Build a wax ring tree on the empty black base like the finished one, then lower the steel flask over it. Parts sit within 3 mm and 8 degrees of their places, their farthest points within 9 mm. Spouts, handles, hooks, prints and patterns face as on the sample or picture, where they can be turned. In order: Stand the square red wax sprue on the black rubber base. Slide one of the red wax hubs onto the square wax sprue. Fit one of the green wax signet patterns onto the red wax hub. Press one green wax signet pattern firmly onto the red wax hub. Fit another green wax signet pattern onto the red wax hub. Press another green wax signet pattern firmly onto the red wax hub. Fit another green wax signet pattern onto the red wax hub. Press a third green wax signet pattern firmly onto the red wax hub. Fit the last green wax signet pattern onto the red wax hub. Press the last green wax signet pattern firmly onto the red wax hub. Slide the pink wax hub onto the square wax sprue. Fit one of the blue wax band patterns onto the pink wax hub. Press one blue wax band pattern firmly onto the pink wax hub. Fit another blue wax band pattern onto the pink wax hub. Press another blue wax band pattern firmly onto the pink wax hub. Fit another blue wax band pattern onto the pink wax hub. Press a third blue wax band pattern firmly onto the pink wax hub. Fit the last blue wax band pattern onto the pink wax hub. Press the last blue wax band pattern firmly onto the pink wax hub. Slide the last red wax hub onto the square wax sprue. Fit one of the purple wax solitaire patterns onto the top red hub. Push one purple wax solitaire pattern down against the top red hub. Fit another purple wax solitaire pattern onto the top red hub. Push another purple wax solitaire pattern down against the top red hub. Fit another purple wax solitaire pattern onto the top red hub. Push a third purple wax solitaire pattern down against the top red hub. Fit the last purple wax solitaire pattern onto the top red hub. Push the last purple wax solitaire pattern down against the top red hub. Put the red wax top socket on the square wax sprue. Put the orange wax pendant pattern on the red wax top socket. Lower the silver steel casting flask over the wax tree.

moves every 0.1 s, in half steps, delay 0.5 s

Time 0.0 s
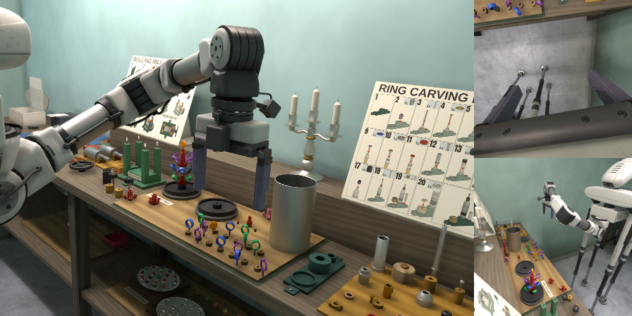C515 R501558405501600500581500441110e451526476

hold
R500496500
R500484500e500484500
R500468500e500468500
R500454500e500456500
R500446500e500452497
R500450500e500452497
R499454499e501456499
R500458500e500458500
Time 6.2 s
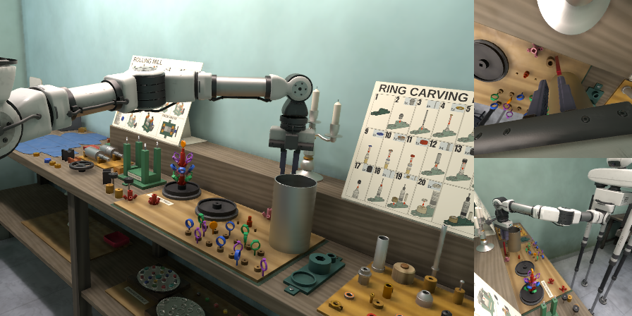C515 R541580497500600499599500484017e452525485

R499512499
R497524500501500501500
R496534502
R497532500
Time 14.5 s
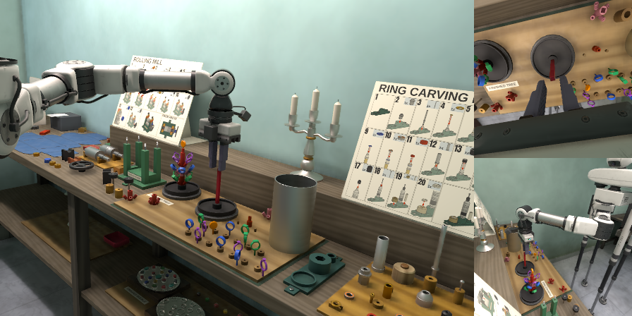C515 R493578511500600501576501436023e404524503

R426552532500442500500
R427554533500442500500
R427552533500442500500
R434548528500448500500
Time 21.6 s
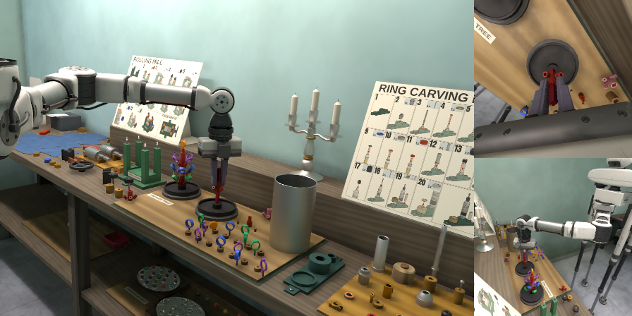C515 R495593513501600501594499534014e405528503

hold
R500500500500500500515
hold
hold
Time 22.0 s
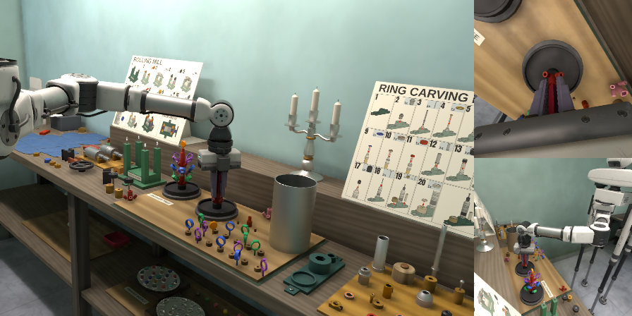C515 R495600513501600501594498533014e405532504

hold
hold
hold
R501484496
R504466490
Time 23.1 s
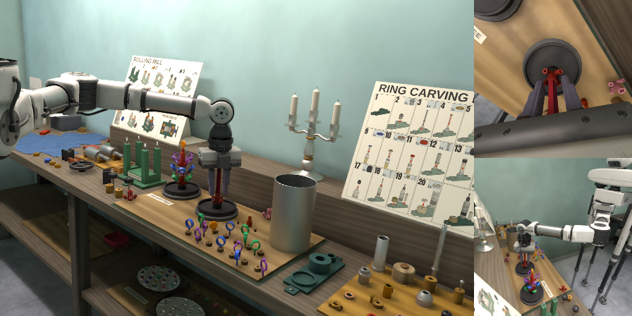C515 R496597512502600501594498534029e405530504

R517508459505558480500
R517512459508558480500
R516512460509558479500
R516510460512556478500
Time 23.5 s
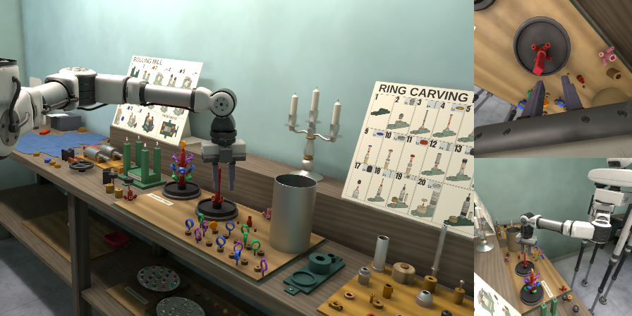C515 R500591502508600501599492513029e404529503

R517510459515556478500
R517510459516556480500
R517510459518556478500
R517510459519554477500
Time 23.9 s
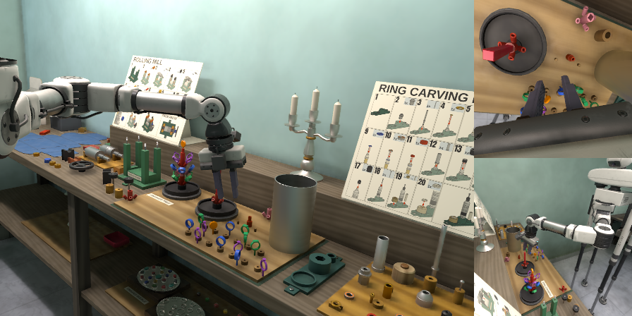C515 R503593493522597498593478471029e400534504

R516510457522554477500
R516510457524552478500
R516510457525552477500
R517508459526550475500
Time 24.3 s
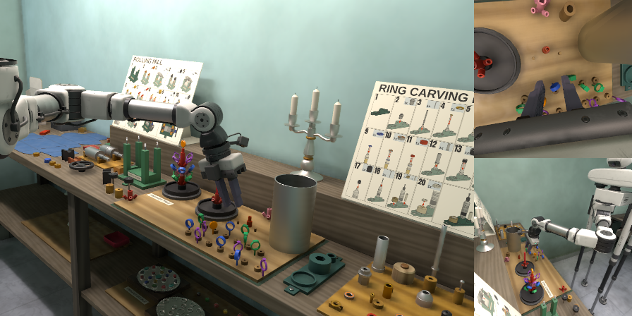C515 R507595485536593496569471434029e397539504

R516510457528550477500
R515508459529546478500e496516499
R513508466524536481500
R509504476517526485500
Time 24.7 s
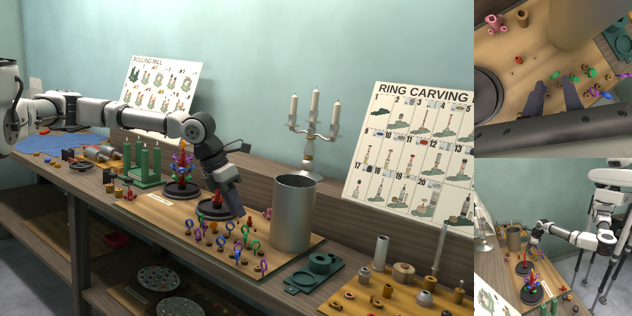C515 R510597476548587494534475409029e395543504

R504502487510514493500
hold
hold
R501510501
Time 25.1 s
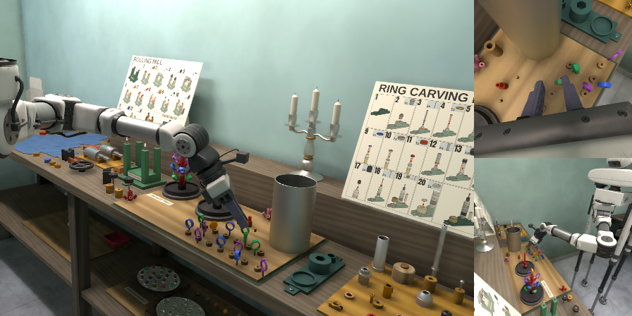C515 R514599467560580491497491400029e394546503

R501520501
R501528501
R500528503
R500524503
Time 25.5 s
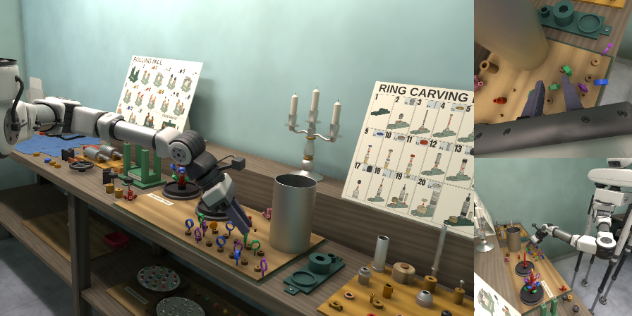C515 R515599464564576490484500401029e393547503

R499520501
R500512500
hold
hold
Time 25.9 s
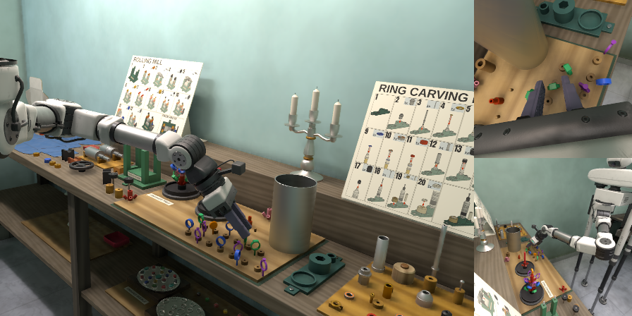C515 R515602464564576490484500401029e394549503

R500500500500500500493
hold
hold
hold
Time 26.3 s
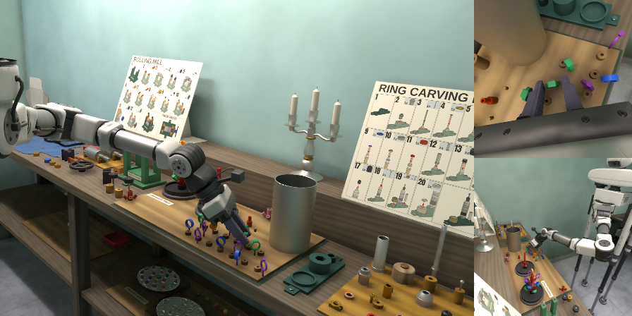C515 R515607464564576490485500401029e394551503

hold
hold
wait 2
R500482500
R500462503500498500500
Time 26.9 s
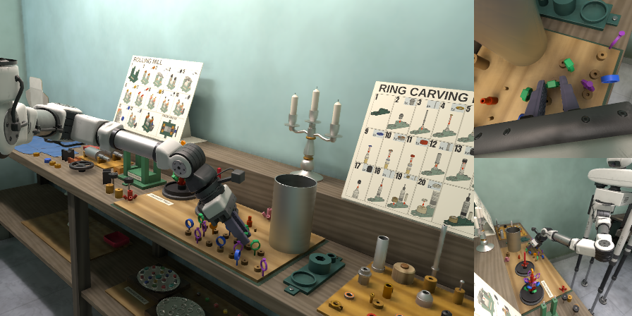C515 R515607464564576490485500401023e394551503

R496446518496492507500
R492440537490484516500e503452506
R489434561486476523500
R485434577484470529500
R484432584484464532500
R484430584484462532500
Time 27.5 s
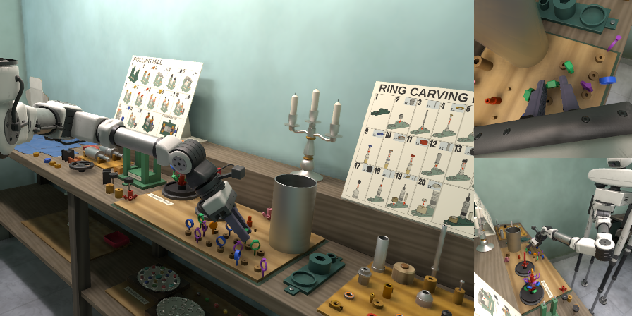C515 R515603464564576490485500401023e394549503

R482430585485462533500
R481432587488460533500
R481440590491458533500
R480456594492456534500
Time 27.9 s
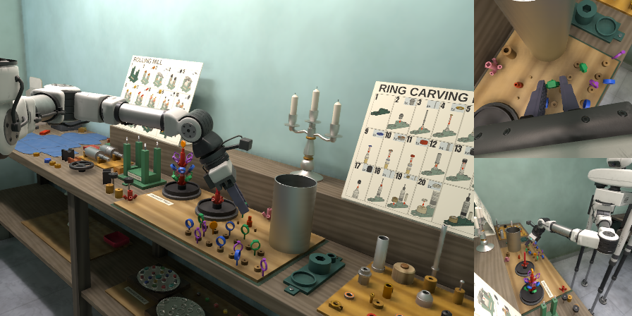C515 R513590476553584493502490400023e394537504

R481500590495458531500
R485546580498462528500
R487582565501468523500
R489592555503472520500
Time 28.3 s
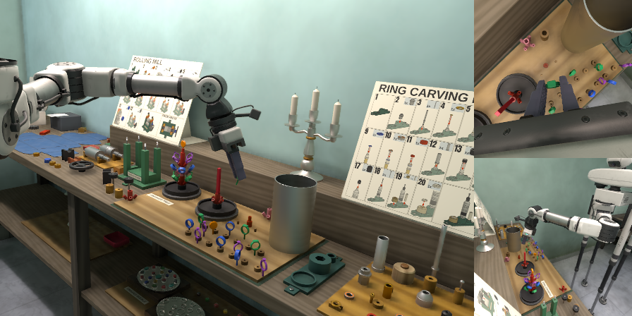C515 R509576494534594495532484407023e399524503

R490586543503478514500
R491568530503484511500
R490550513502492507500
R492534500
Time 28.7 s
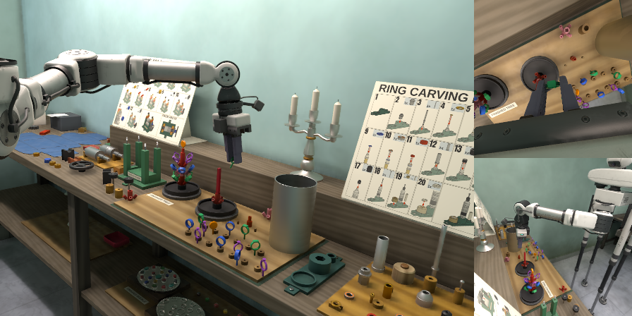C515 R505575512513599498561491421023e408518502

R493518496500498500500
hold
hold
hold
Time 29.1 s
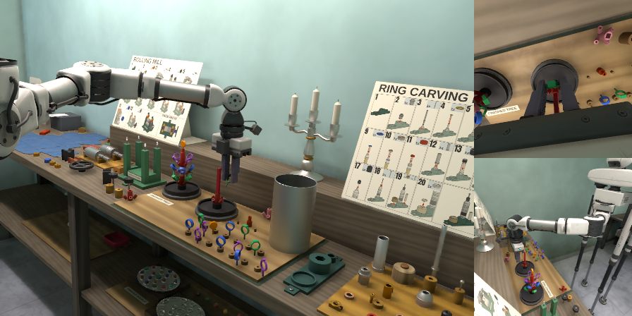C515 R503592521501600500573499432023e414525502

R499500499
R497502497
R497504497
R498506496
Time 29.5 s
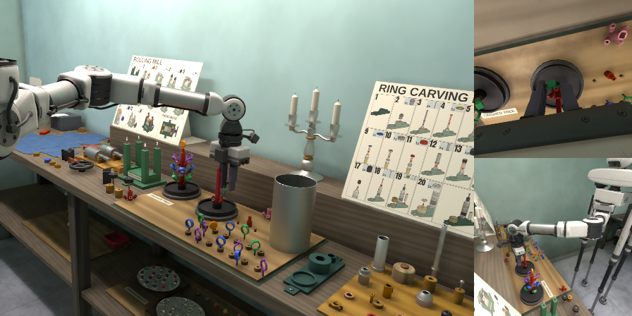C515 R502597521500600500575500434023e414527502

R497508494
R496508496
R497506497
R497504497
R497504497
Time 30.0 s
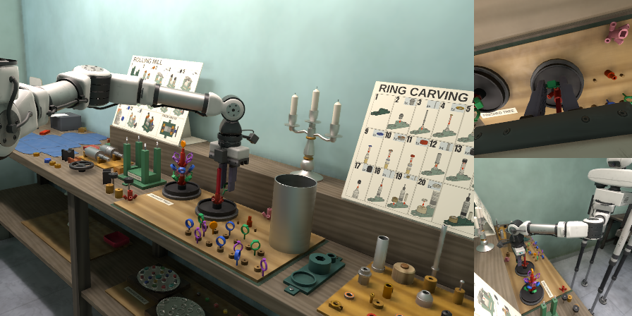C515 R501597521500600500575500434023e413527502

hold
hold
hold
R500500500500500500505
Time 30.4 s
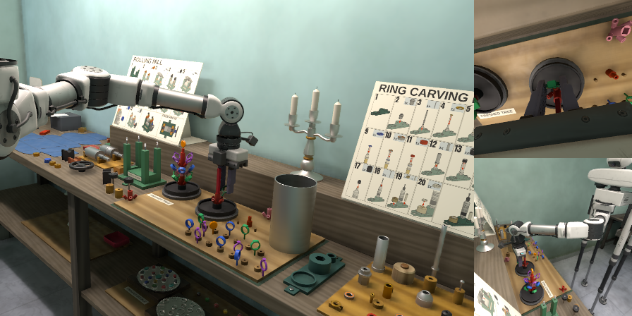C515 R501599520500600500575500433023e413527502

hold
hold
hold
hold
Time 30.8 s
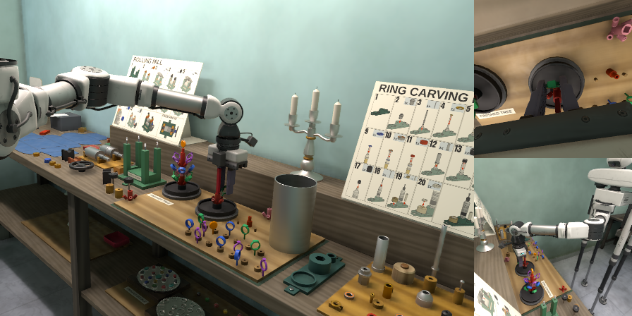C515 R500599519500600500575500434023e412527502

hold
R504494504
R512484511
R515476519
R510476524500498500500
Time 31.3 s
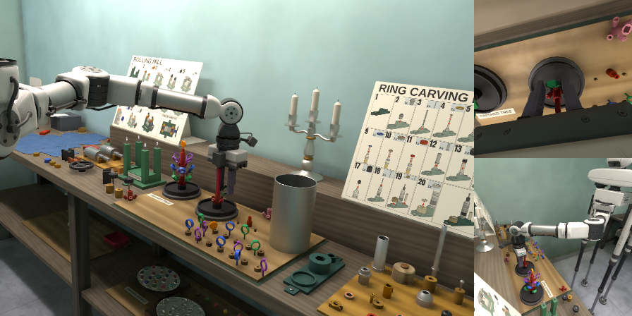C515 R500599519500600500575500434028e412527502

R499482524
R486494523
R481502515
R486510503
R494510494
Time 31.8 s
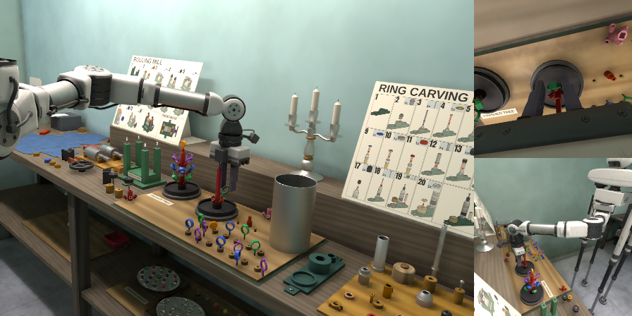C515 R502596522500600500575500434028e414527502

R496510493
R496508496
R497506497
R500500500
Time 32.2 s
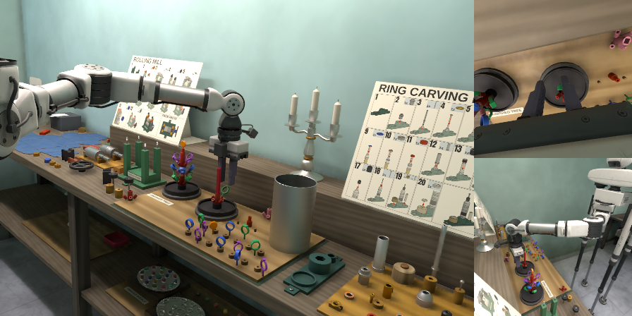C515 R500594526500600500575500434028e413526502

R503494503
R504492504
hold
hold
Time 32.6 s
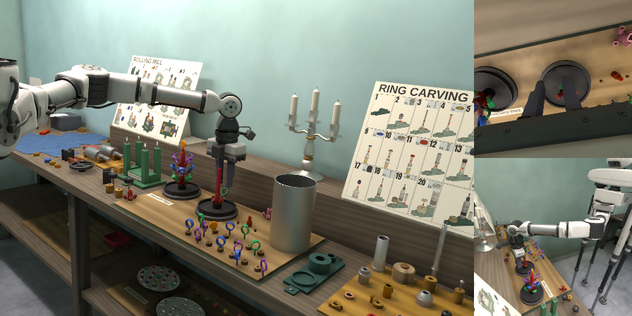C515 R499596525500600500575500434028e412526502

R501500501
hold
R501490499
R503472491501500499500
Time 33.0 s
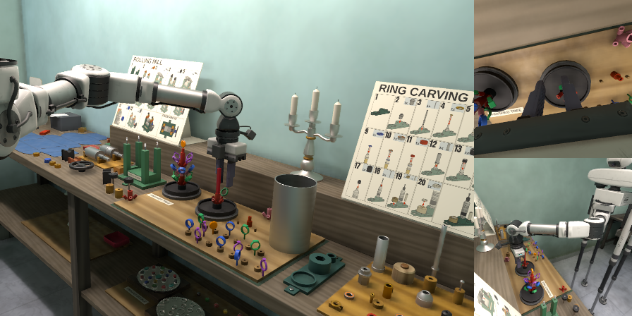C515 R500595525500600500575500434028e413526502

R507446481504500496500
R509422467506500494500
R512408456510498493500
R516406446511498491500
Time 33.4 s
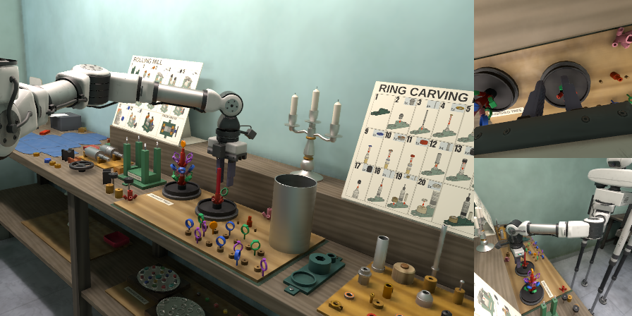C515 R500595526500600500575500434028e413526502

R521436432514498488500
R525488416517498485500
R526536409521498484500
R528562410521498484500
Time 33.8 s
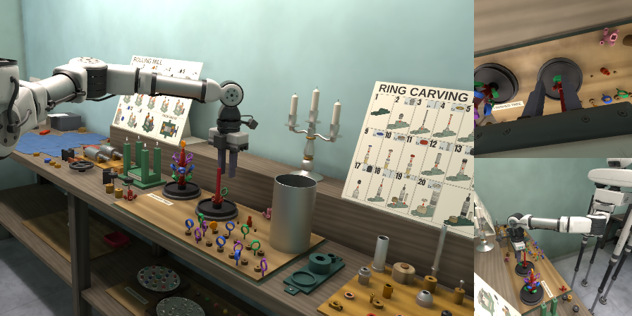C515 R501585522503600503575500434028e411521502

R526572414518500484500
R523576417517500485500
R524576420517498485500
R522572424517498485500
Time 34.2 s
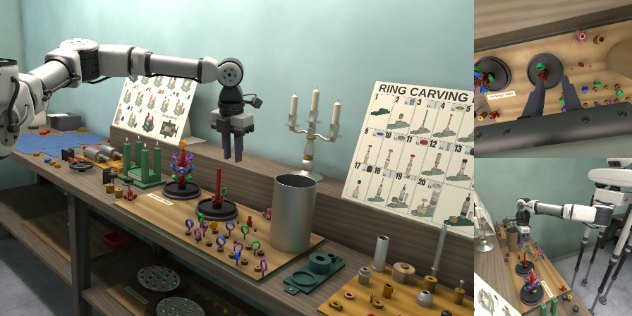C515 R505572508511599513576500436028e408511500

R518558437512498487500
R513540457508500491500e532528498
R506522476504500496500
R504510490
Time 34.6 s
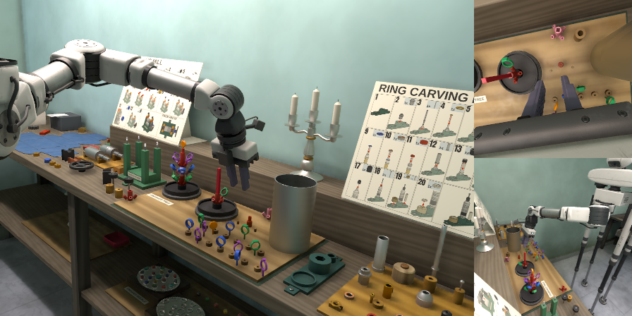C515 R510586490522594527577501436028e413512500

R500502497
hold
hold
R500510500
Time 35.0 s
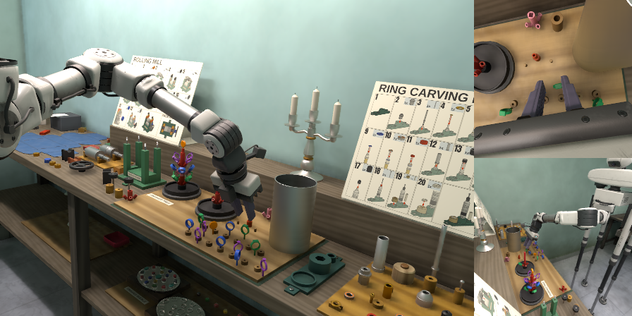C515 R514598477530589536577499437028e422517499

R500520500
R500528500
R500528500
R499526501
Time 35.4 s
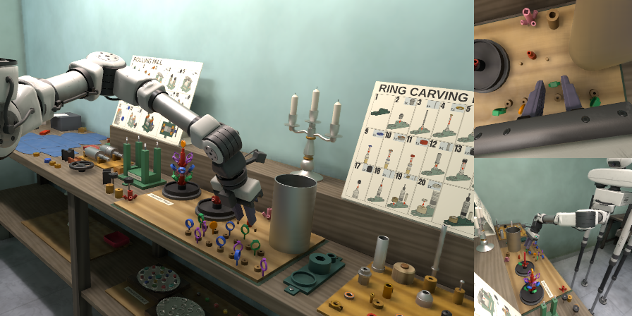C515 R514599475530588536577499437028e423519498

R499520501
R500512500
hold
R500500500
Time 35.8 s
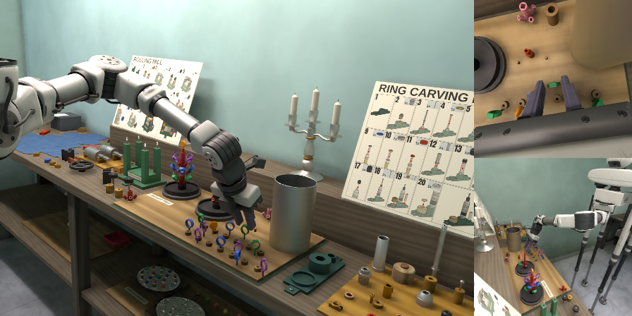C515 R514604475530588536577499437028e424520499

R500500500500498500494
hold
R500500500
hold
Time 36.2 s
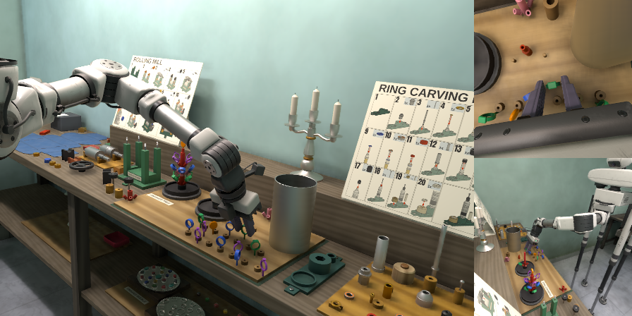C515 R514607475530588536577499437028e425523499

hold
hold
hold
hold
R497482500
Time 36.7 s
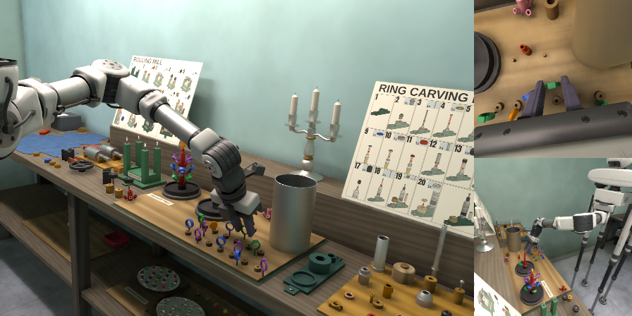C515 R514607475530588536578499437028e425523499

R493464502497496500500
R475446503489484495500
R455440507480472492500
R442444520473460491500
R443456528469454489500
R449472539466450490500
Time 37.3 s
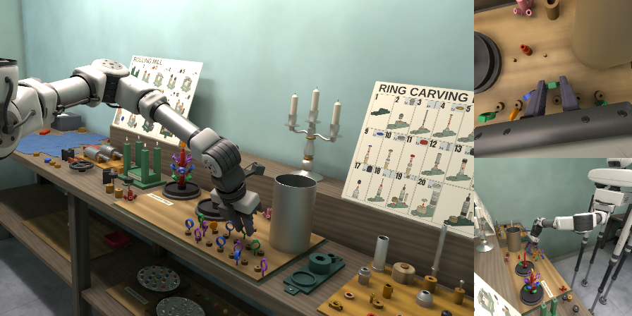C515 R514606475530588536578499437023e424522499

R454484545466448492500
R459492552467448494500
R462496555467448497500
R463500559467446497500
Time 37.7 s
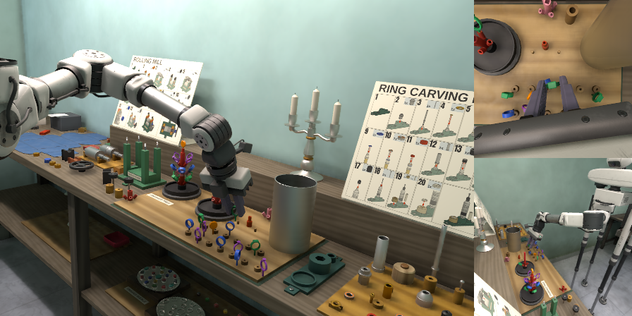C515 R508596477528591532586491449023e413517501

R465502560467446499500
R469504562470446502500e466532501
R473504566472446504500e477528501
R479510571470446505500e493524502
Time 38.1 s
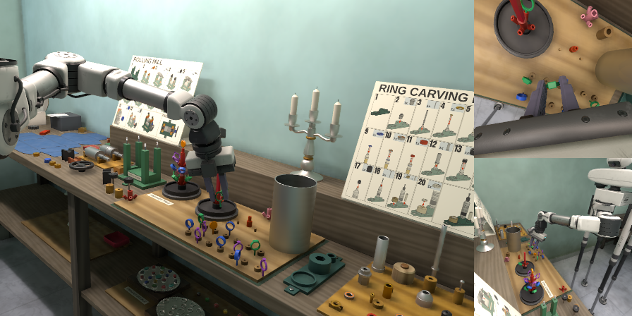C515 R496590487525595517597476492023e396520503

R485512577472448506500
R496516574476456508500
R504518562480464506500
R509520539487478505500
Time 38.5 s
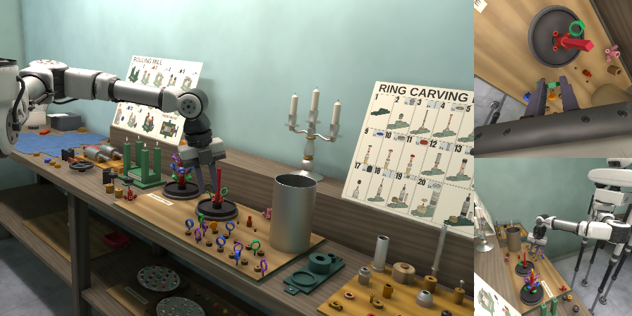C515 R489590499521598504591479534023e387526503

R510520515494488503500
R509514503
hold
hold
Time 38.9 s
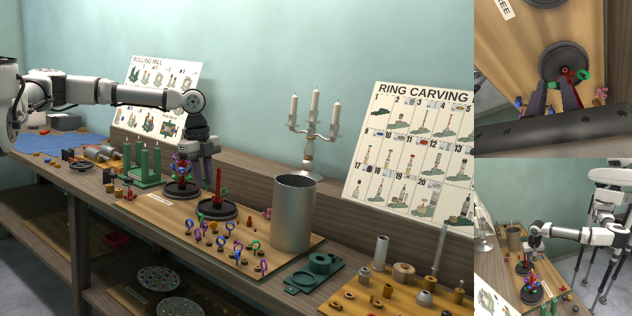C515 R486593514518598491573493568023e387531503

hold
hold
R503500500
R504502498
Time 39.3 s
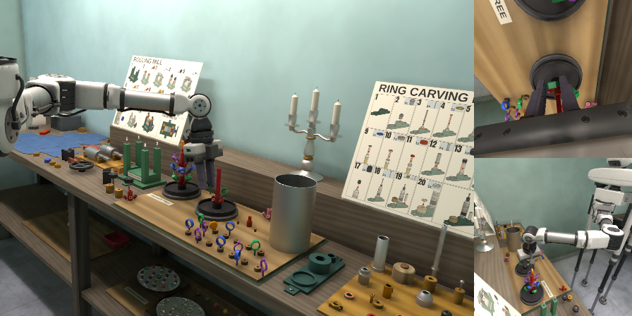C515 R488597519516598487565499576023e391533504

R506506497
R504506496
R504506496
R503506497
R503506497
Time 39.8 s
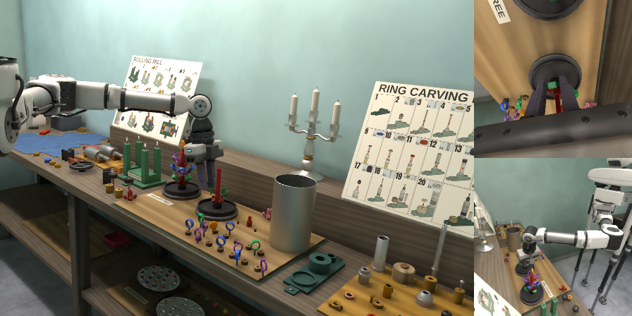C515 R488597519516598487565499576023e391533504

hold
R501502499
hold
hold
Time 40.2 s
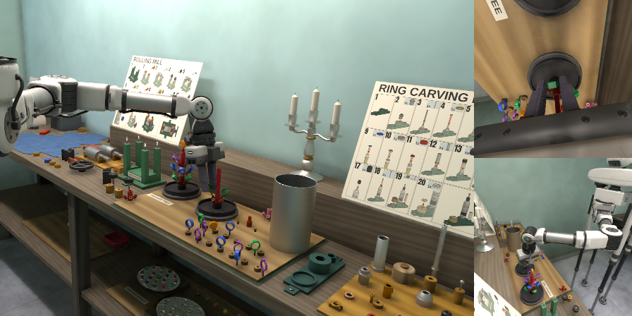C515 R489598519516598487565499576023e392534504

R500502500500498500506
hold
R500500500500500500500
hold
hold
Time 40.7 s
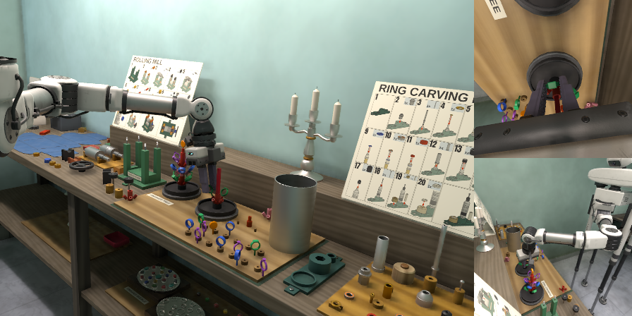C515 R490598518516598487565499576023e392534504

R500500500
R496496504
R486486512
R478478515
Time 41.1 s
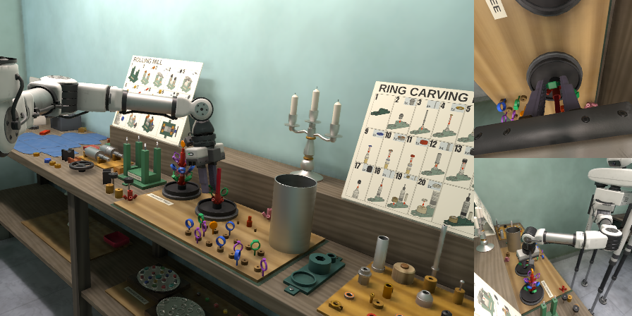C515 R490599518517598487565499576029e392534504

R473478511499502501500
R474486498
R477496486
R485504481
R497508486
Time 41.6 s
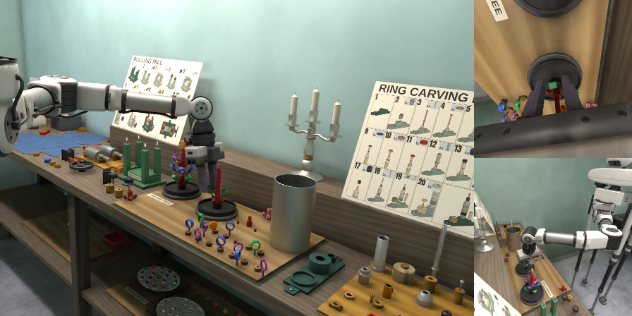C515 R489597519516598487565499576029e391533504

R506510494
R507510496
R507510496
hold
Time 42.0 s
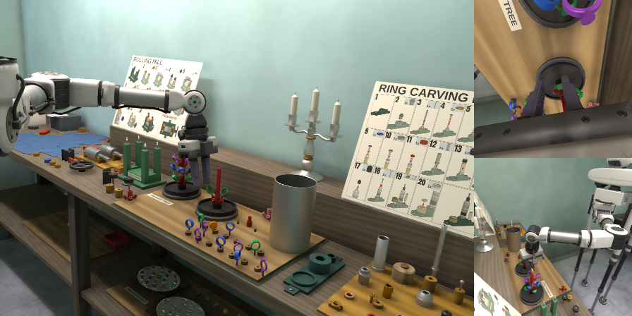C515 R483594519516598487566500576029e387532503

R500500500
R496494504
R494492506
hold
